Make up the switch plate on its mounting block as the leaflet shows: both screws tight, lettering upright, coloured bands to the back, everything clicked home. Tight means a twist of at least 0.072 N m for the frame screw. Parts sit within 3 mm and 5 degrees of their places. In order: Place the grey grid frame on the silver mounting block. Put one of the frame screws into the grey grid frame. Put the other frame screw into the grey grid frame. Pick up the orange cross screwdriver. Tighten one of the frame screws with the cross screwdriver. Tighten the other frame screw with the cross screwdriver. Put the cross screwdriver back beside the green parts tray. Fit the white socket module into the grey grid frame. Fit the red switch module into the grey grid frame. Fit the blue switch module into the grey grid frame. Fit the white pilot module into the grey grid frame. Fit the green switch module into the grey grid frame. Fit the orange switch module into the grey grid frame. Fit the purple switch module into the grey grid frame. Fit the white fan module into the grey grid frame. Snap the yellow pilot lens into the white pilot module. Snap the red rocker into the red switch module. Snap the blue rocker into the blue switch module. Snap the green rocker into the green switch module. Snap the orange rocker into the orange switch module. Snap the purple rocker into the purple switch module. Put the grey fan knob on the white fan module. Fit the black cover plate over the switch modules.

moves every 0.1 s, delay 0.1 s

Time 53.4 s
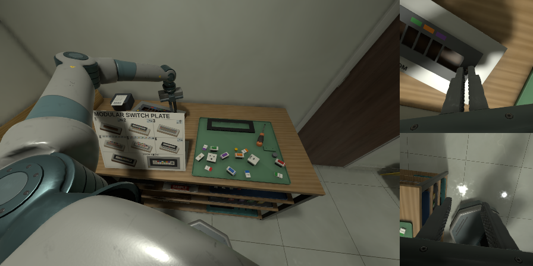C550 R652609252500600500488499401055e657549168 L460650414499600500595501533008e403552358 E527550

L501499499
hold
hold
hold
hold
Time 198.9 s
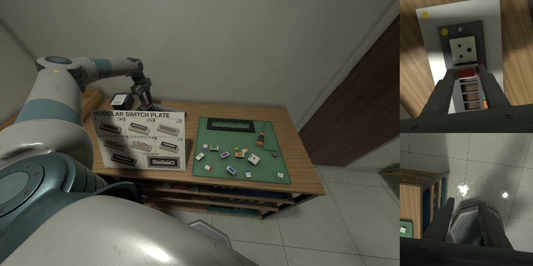C550 R652608253500600500489500401044e657549168 L415647430500600500534500594045e393553352 E527550

L500505499501500499500
L500507499
L499508498
L499509498
L499510499
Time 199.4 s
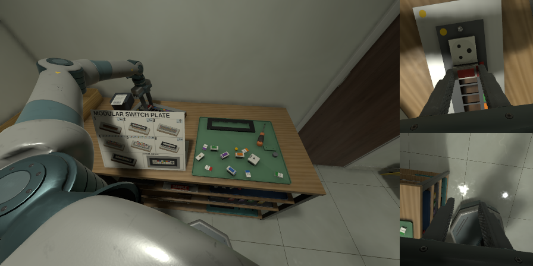C550 R652608253500600500489500401044e657549168 L416650430500600501534499594045e393555352 E527550

L500513499
L500516499
L500517499
L499517499
L499517498
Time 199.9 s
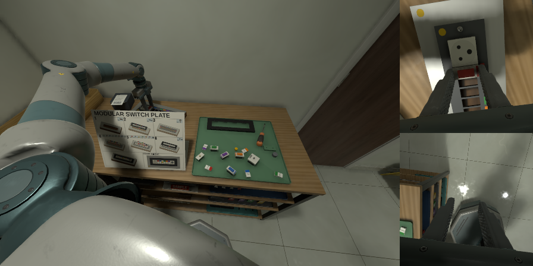C550 R652608253500600501489501401044e657549169 L415653431500600501533499594045e394556353 E527550

L499512498
L499506498
L499499498
L499497498
hold
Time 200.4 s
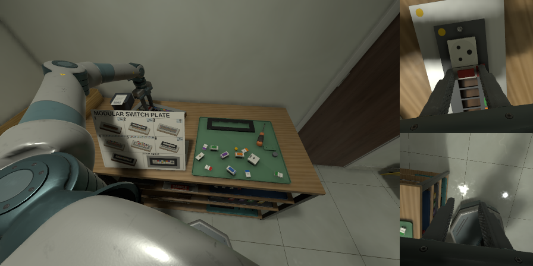C550 R652608253500600500489500401044e657549168 L415653431500600501533499594045e394557353 E527550

hold
hold
hold
hold
L500498499
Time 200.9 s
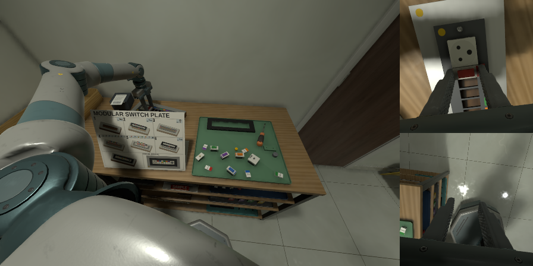C550 R652608253500600500489500401044e657549167 L415653430500600501534499594045e393556352 E527550

hold
hold
hold
L500498498500500500510
hold
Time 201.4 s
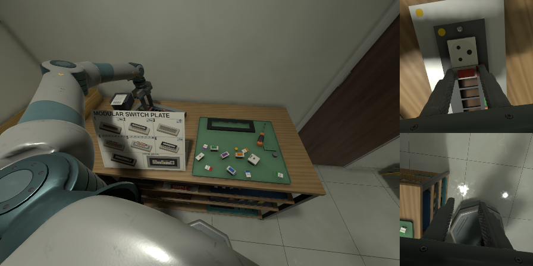C550 R652608253500600500489500401044e657549167 L416653430500600501534499594045e394556352 E527550

hold
hold
hold
L499490499500501500500
L499477499500503500500
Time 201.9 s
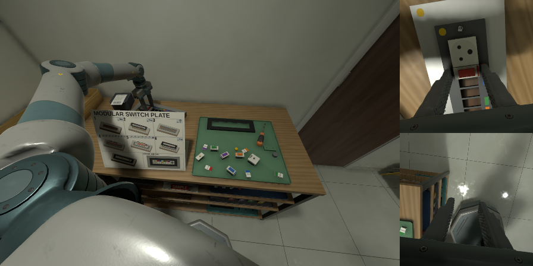C550 R652608253500600500489500401044e657549168 L416653430500600501534499594055e393556352 E527550

L505458497500515500500
L514442493500530500500
L532441484500546500500
L549450476500556500500
L565467469500562500500
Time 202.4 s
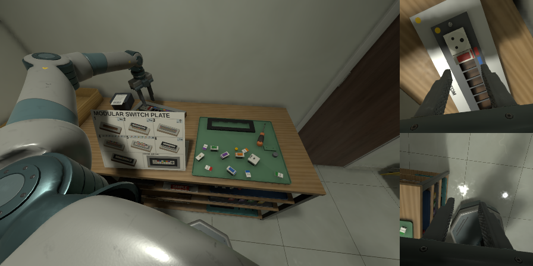C550 R652608253500600500489500401044e657549168 L421636428501600501562499579055e390550350 E527550

L574482465500564500500e510488506
L578492463499565500500
L580497461499566500500
L580498461499566500500
L580499461499566500500
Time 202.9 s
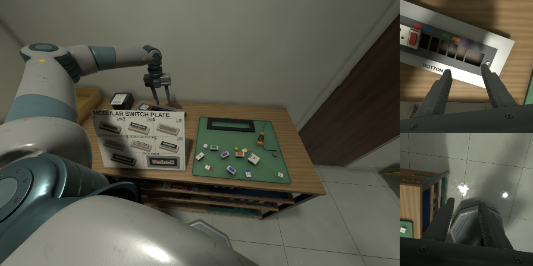C550 R652607253500600500489500401044e657549168 L453629413500600500600500495055e394545353 E527550

L579499461500565499500
L580499461499565499500e541496520
L580499461499565499500
L579500460499566500500
L577500457500566500500
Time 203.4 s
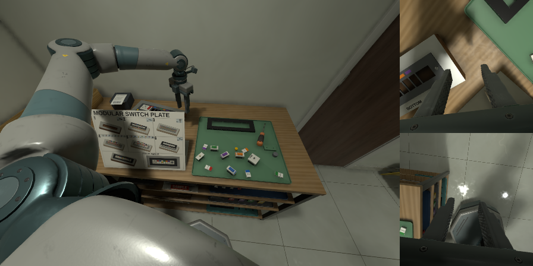C550 R652608253500600500489500401044e657549168 L481629400500600500567500426055e406544359 E527550

L575500454500566499500
L571499449500565499500e554498515
L568499444499565499500
L562499438499565500500
L558499433499565500500
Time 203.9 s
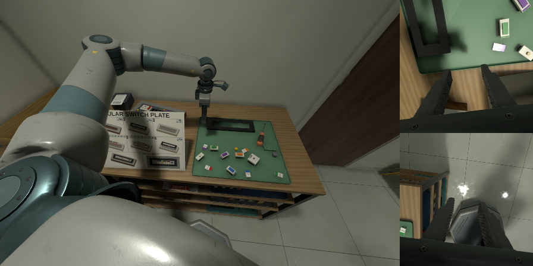C550 R652608253500600500489500401044e656549168 L509630382499600500485500401055e426544365 E527550

L553499431499565499500e553498506
L549500431499563499500e554498504
L541501440499553499500e549499502
L531502452500540500500e541502501
L520501469500524499500
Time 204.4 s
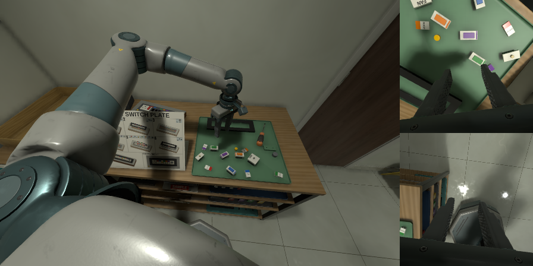C550 R652608253500600501489500401044e656549168 L529630357499600500417499444055e446542368 E527550

hold
L503500493499505499500
hold
hold
hold
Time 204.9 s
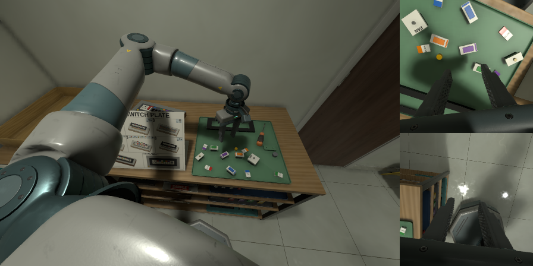C550 R651608253500600501489500401044e656549168 L533630351500600500409500458055e452543368 E527550

hold
B502494500
B505484500
B508478500
B506482500
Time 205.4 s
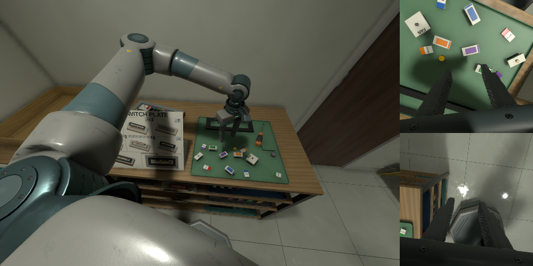C550 R652607253500600500489500401044e657549167 L534630351500600499409500458055e453543368 E527550

hold
hold
hold
hold
hold
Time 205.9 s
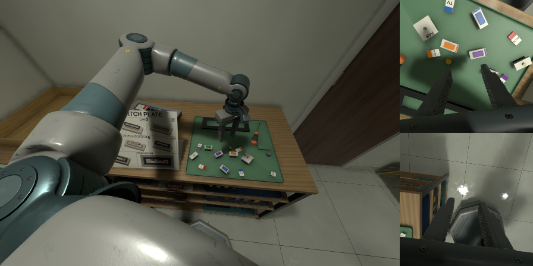C550 R651607253500600501489501401044e657549168 L533630351500600500410500457055e452543368 E527550

hold
hold
hold
hold
hold
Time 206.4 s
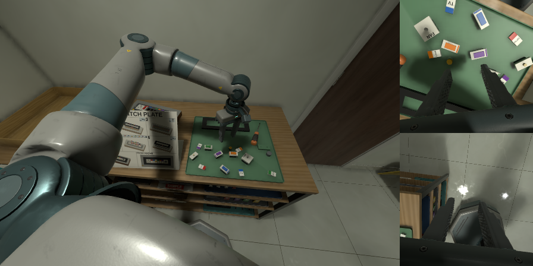C550 R651608253499600501489500401044e656549168 L533630351500600500409499457055e452543368 E527550

hold
hold
hold
L499489499
L498480496500502500500
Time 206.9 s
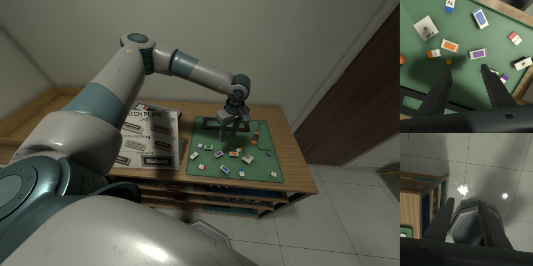C550 R652608253500600501489500401044e656549168 L533630351500600500409500457055e452543368 E527550

L497474481500514500500
L495476462500528500500
L495487443500542500500
L494504433500550500503e522501499
L494529438500555500500e526517500
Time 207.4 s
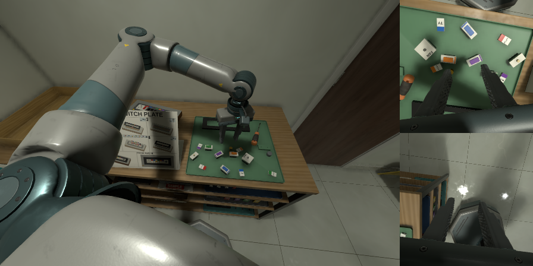C550 R652608253500600501489500401044e656549168 L532623340500600500401500485055e453539368 E527550

L494550450500556500500e527530500
Re501498502 L496565466499555500500e522542500
L497569480499552500500e518543499
L498561489499540499500
L498547495500528499500
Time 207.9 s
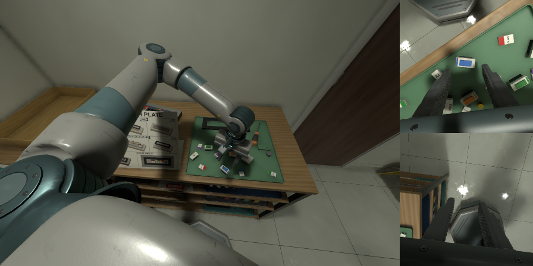C550 R651609253500600501489500401044e656549168 L531644324499600500416499555058e462550368 E527550

L498529497
hold
hold
hold
L499499500500500500500
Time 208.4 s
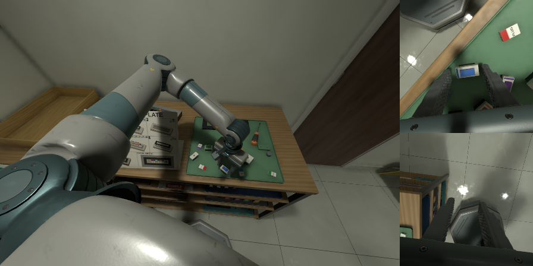C550 R651609253500600501489501401044e656549168 L531654323500600500428500569058e464558367 E527550

hold
hold
L499504501
L500510502
L500515502
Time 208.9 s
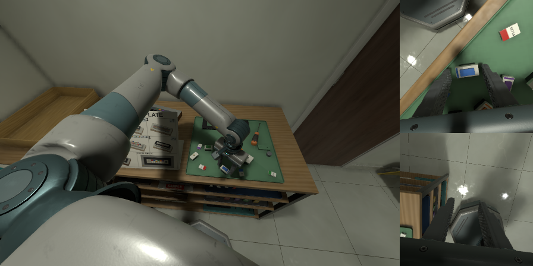C550 R651609253500600501489500401044e656549168 L531655324500600500428500569058e464559367 E527550

L500516501
L499513500
L499509500
hold
hold
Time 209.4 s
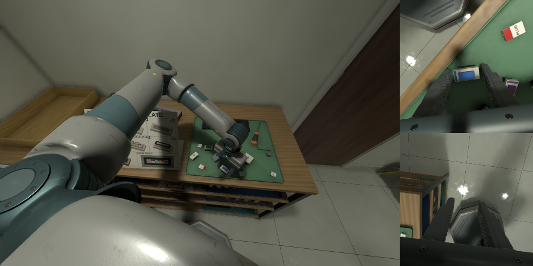C550 R651609253500600501489500401044e656549168 L531659324500600500428500569058e464562367 E527550

hold
L499500499500500500460
L499500499500500500460
L499499499500500500460
L499499499500500500490
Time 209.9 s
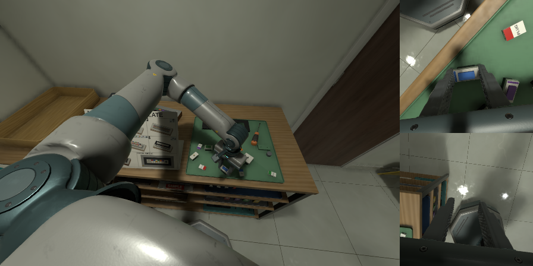C550 R651609253500600501489500401044e656549168 L531660324500600500428500569045e465562367 E527550

L499499500500500500490
L499499500500500500490
hold
hold
hold
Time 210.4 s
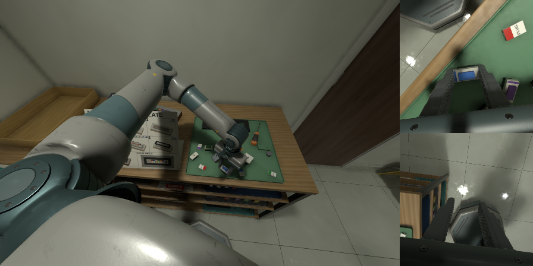C550 R651609253500600501489500401044e656549168 L531660324500600500428500569045e465562367 E527550

hold
L498489499
L498476500500498500500
L496455505500493500500
L493441512500486500500
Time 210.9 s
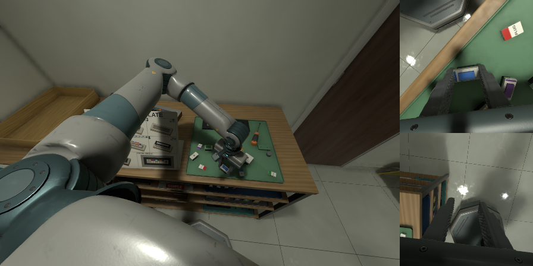C550 R651609253500600501489500401044e656549168 L531656324500600500427500568045e464561367 E527550

L484440530500480500500e466457504
L476448547500475500500
L467465563500473500500
L463480572500472500500
L461491577500472500500
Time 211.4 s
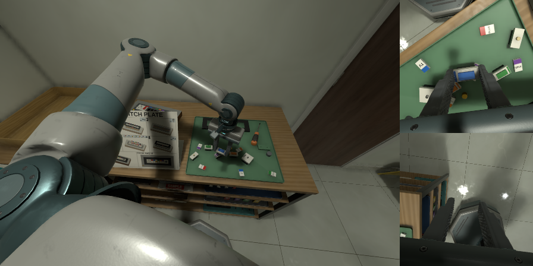C550 R651608253499600501489501401044e656549168 L524637339500600500411500545045e450546369 E527550

L460496579500471500500
L460498579501471500500e451498493
L458499579501471500500
L454499577501471500500
L449499573501471500500
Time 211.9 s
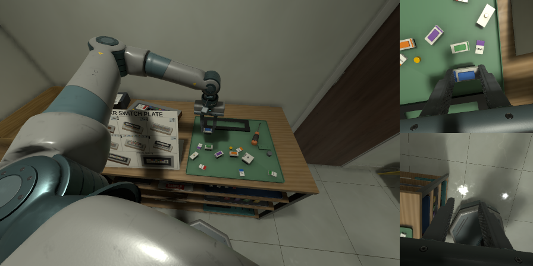C550 R652608253500600501489501401044e656549168 L509634369500600499400500508045e429545366 E527550

L442500568501472500500
L436500562501472500500e460502488
L430500555501472501500e459502486
L425499548501471501500e458501484
L421500542500471501500e458501482
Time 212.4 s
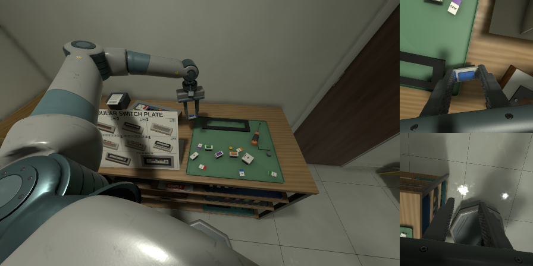C550 R652608253500600501489501401044e656549167 L487635394500600499405500470045e413546361 E527550

L419499539500471500500
L419499537500472500500
L419499537501472500500
L419499537501471501500
L418499537501471501500
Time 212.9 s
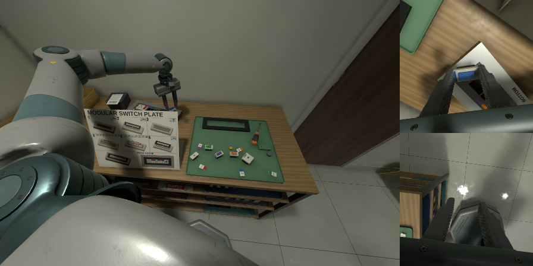C550 R652608253500600501489501401044e657549168 L453635411500600499425500433045e394548353 E527550

L418499537500471501500e484501489
L419500536500472501500
L421504535501472501500
L427509533501474501500
L444517524501480501500
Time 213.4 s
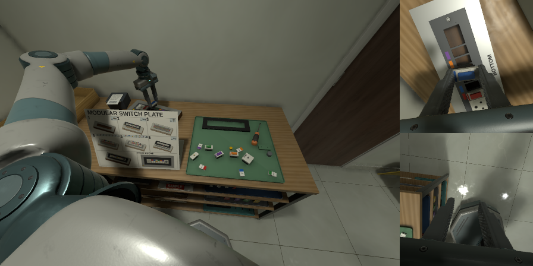C550 R652608253500600501489501401044e657549168 L425636424500600499452499412045e390549350 E527550

L465522515501487500500
L484519507
hold
hold
hold
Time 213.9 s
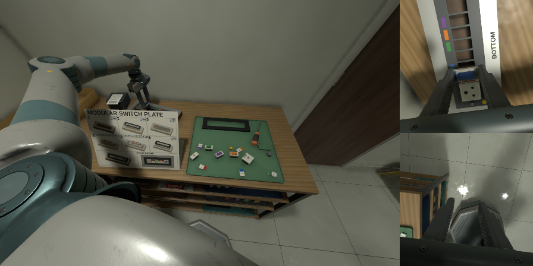C550 R652608253500600500489500401044e657549167 L413642429500600500466500406045e390553350 E527550

hold
hold
hold
hold
hold
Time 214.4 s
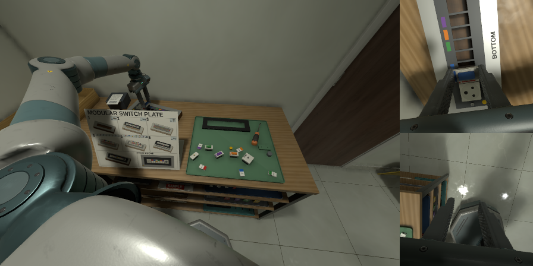C550 R652608253500600500489500401044e657549168 L413643429500600500466500406045e390553350 E527550

hold
L501506498
L501513498500500501500
L501513498
hold
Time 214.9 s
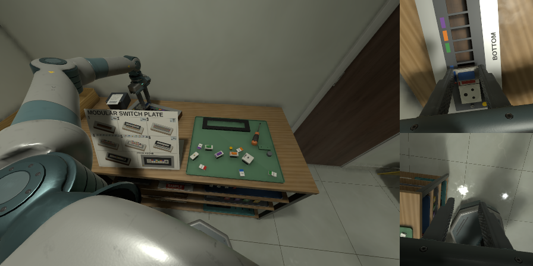C550 R652608253500600501489500401044e657549168 L414645429500600500466500406045e391554351 E527550

L500502499501500500500
hold
hold
hold
L499500499
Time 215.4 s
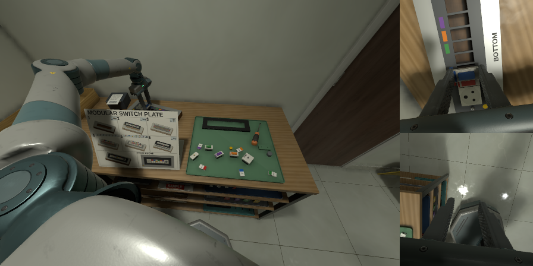C550 R652608253500600500489500401044e657549168 L414646429500600500466500406045e391554351 E527550

L499502500
L499504499
L499505499
L499507499
L500508499
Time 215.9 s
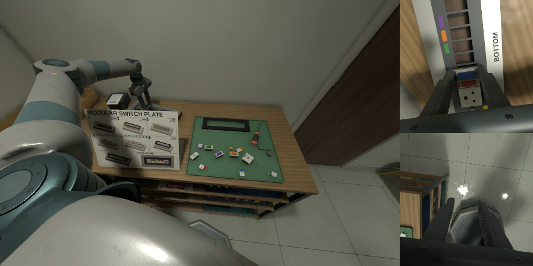C550 R652608253500600500489500401044e657549168 L413648429500600500466500406045e391555351 E527550

L500510499
L500510499
L500513499
L500516499
L500516499
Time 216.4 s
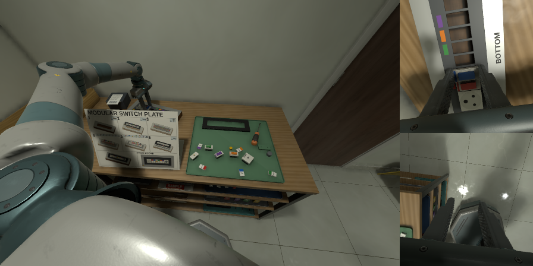C550 R652608253500600501489501401044e657549168 L413651430500600501466500406045e392557351 E527550

L499517499
L499517499
L499513499499500499500
L499505499
L499499499
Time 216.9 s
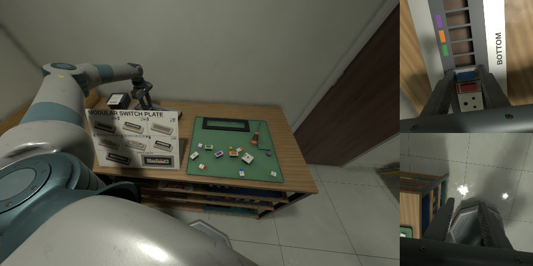C550 R652608253499600501489501401044e656549169 L413653431500600501466500406045e393558353 E527550

L499497499
hold
hold
hold
hold
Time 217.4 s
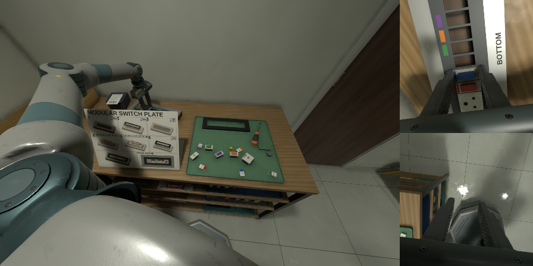C550 R652608253500600500489500401044e657549168 L413652429500600500466500406045e392557351 E527550

hold
L500499499
hold
hold
hold
